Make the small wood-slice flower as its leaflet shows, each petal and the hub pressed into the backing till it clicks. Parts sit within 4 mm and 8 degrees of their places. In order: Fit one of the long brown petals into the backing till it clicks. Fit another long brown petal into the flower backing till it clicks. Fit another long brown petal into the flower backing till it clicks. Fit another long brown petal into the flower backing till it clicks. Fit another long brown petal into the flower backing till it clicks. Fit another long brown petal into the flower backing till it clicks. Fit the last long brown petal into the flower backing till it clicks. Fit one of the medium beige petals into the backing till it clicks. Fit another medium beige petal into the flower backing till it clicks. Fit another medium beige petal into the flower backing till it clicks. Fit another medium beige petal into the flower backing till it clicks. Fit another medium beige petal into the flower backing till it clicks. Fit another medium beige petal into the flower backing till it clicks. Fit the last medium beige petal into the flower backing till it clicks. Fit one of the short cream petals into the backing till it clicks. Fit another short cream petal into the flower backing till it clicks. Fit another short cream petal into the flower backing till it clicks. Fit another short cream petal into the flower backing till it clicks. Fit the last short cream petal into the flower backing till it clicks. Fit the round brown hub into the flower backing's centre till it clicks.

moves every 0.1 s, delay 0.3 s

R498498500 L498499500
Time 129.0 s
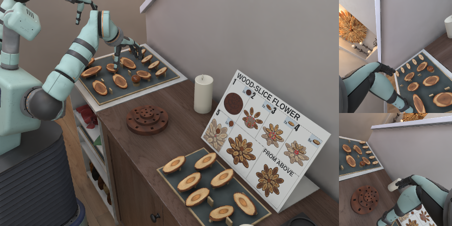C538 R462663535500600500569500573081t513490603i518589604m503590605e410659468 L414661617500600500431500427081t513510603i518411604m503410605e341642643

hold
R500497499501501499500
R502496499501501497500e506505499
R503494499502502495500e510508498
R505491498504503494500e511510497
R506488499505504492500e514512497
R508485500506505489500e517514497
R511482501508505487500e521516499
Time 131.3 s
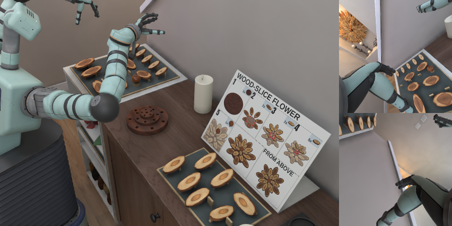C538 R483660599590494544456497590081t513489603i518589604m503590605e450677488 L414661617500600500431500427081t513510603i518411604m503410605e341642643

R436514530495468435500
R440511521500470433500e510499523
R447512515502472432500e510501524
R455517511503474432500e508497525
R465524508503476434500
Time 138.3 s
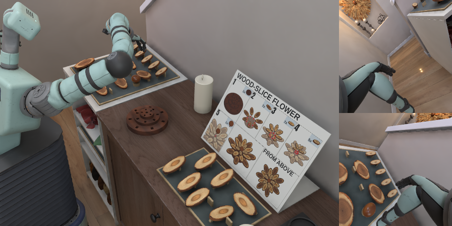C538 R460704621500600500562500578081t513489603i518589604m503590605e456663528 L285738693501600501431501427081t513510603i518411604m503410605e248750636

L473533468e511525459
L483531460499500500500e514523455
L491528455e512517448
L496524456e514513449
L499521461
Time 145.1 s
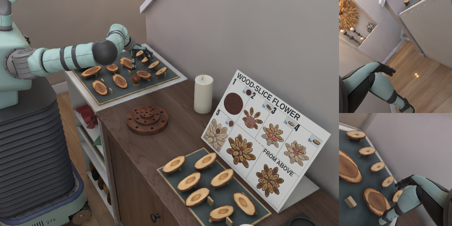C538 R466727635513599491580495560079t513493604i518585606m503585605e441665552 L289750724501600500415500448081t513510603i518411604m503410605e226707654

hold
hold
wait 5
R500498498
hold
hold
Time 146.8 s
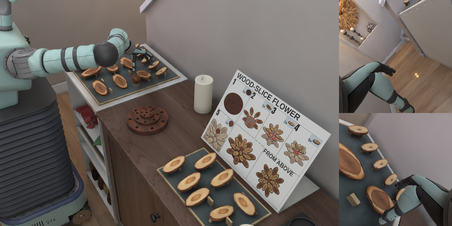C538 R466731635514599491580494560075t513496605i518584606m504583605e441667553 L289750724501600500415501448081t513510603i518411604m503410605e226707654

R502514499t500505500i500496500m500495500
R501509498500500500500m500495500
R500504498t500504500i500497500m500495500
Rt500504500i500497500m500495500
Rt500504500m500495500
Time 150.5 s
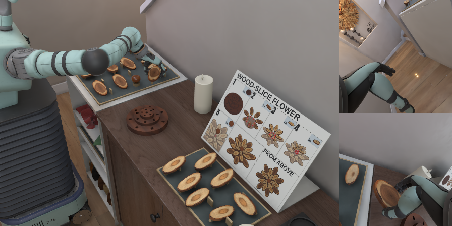C538 R482720601497599510598505481047t513508604i517568605m503568605e435662531 L289750724501600500415501448081t513510603i518411604m503410605e226707654

R509499474506517500500
R509499474506517499500
R509499475505517499500
R509498475505517499500
R509498475505517498500
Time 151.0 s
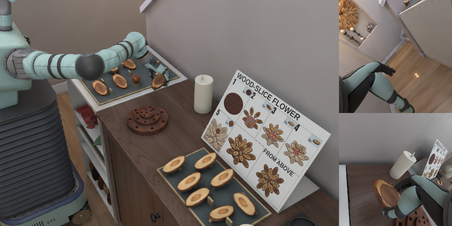C538 R488720587502598522587509451047t513508604i517568605m503568605e431663523 L289750723501600500415501448081t513510603i518411604m503410605e226707654

R508499475505517498500t501528494
R508499476505517498500
R509500476505516497500
R507507479504514497500
R505514484503511498500
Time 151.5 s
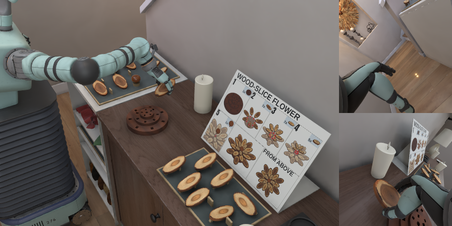C538 R494720573513595529567514427047t513508604i517568605m503568605e428663518 L289750723501600500415501448081t513510603i518411604m503410605e226707654

R503517491501506499500
R500516497500502499500
R499509499
hold
hold
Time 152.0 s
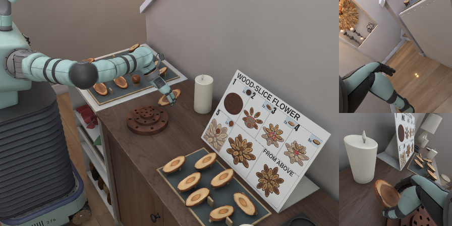C538 R497728566521593531554515417047t513508604i517568605m503568605e428666517 L289750723501600500415500448081t513510603i518411604m503410605e226707654

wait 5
R499498500
hold
R499498501
hold
hold
hold
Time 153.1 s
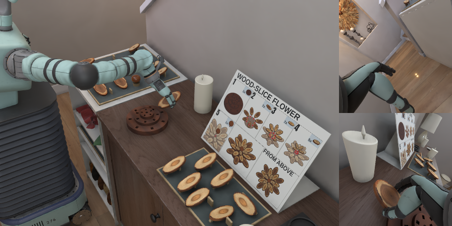C538 R497728566521593531554515417047t513508604i517568605m503568605e428666517 L289750723501600500415500448081t513510603i518411604m503410605e226707654

R499504499501500501500
R500509499
R500508500
R499506500500499500500
R499503499
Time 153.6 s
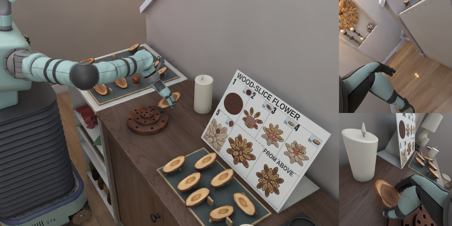C538 R497731566521593532554516417047t513508604i517568605m503568605e428667517 L289750723501600500415501448081t513510603i518411604m503410605e226707654

hold
R499499497
R499499496500498500500
R499499496500496500500
R498499497499496500500
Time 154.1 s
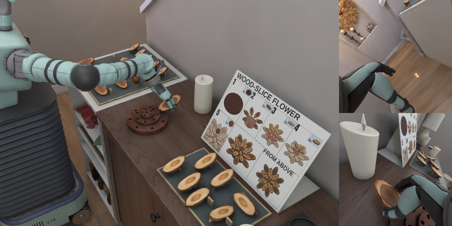C538 R497733566520593532554516418047t513508604i517568605m503568605e428668517 L289750723501600500415501448081t513510603i518411604m503410605e226707654

R498500500496499498500
R499502503492501496500
R499504505489503497500
R499504506488505498500t499529494m501491498
R500504505490504499500
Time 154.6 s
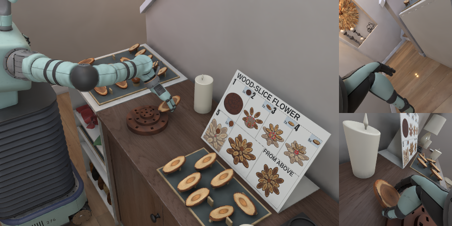C538 R497734565522594527558510419047t514508604i517568605m503567605e429668518 L289750723501600500415501448081t513510603i518411604m503410605e226707654

R500503504493502500500
R499501502
hold
hold
hold
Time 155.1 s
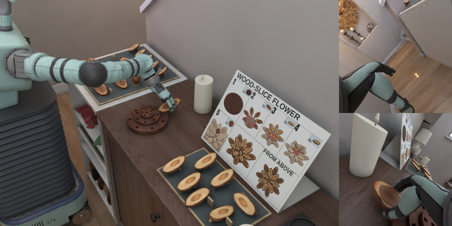C538 R497736567524597510553496415047t511508604i517568605m504568605e434670525 L289750724501600500415500448081t513510603i518411604m503410605e226707654

hold
R499500499t503529494
hold
hold
hold
R499499500t502515499i500490499m500495499
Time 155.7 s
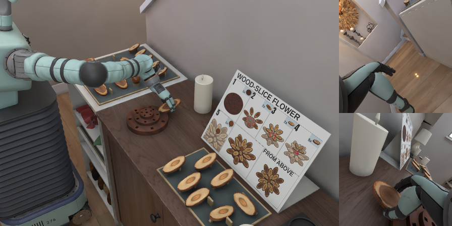C538 R497737567524597511553496415049t512507604i518569605m504568605e434670525 L289750723501600500415501448081t513510603i518411604m503410605e226707654

Rt499500500i500499500m500499500
Rt500499500i500501500m500501500
Rt500499500i500502500m500502500
Rt500499500i500502500m500502500
Rt500498500i500502500m500503500
Rt501493500i500507500m500508500
Rt501495500m500506500
Rt501497500i500504500
Rt501500500
hold
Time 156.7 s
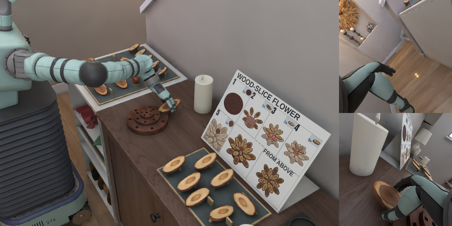C538 R497737567524597511553496415063t512501604i518576605m504576605e434670525 L289750723501600500415500448081t513510603i518411604m503410605e226707654

hold
R499496500t500501500
R499492500
R496489500501499502500
R489488502504499506500
R483489504507498509500
R479492506507498510500
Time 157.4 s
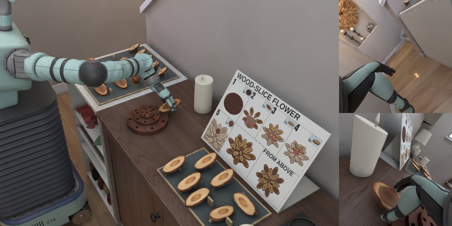C538 R496735567522597511554497416063t513501604i518577605m504577605e433669524 L289750723501600500415500448081t513510603i518411604m503410605e226707654

R481495505507498510500
R486498503507498510500
R492502501506499508500
R496505500
R499507499
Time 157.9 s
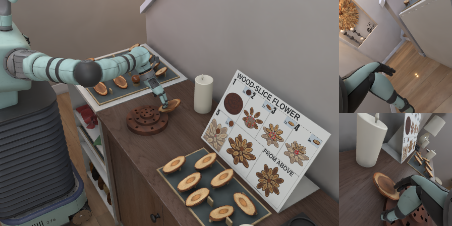C538 R487732570504597524555518419063t513501604i518577605m504577605e430666520 L289750723501600500415501448081t513510603i518411604m503410605e226707654

R499509500
R499511500
Ri499500500m499501501
hold
Ri498500500
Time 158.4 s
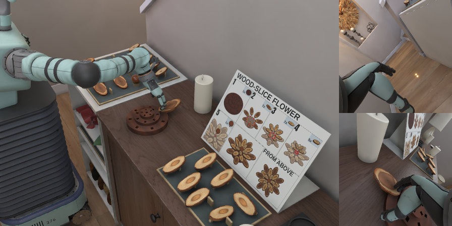C538 R486733571503596526555520419063t513501604i519577605m504577605e430667520 L288750724501600500415501448081t513510603i518411604m503410605e226707654

hold
R499502500501500502500t500495500i498505500m498507501
R499488501500500501500t500492500i498510500m498512501
R492477506500500499500i498510499m498513500
R479474514500500499500i500504500m500505500
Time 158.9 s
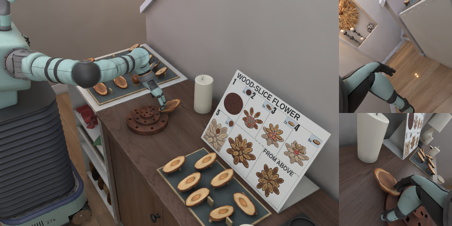C538 R486733571503597525555519419065t513501604i518578605m504577605e430667520 L288750724501600500415501448081t513510603i518411604m503410605e226707654

R467481523499501499500i501499500m501499499e502488509
R459491530498501499500m501497500e507493515
R457497533497501499500e511498521
R457499534497501499500e513498526
R456498534
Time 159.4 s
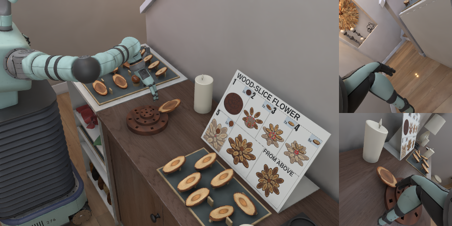C538 R473724580506597523555516418080t513493604i517585605m503586605e430662522 L288749723501600500415501448081t513510603i518411604m503410605e226707654

R455498534498501500500
R455498534497501499500
R455498534497501499500
R455499534498501499500
R455499534498500499500e503493556
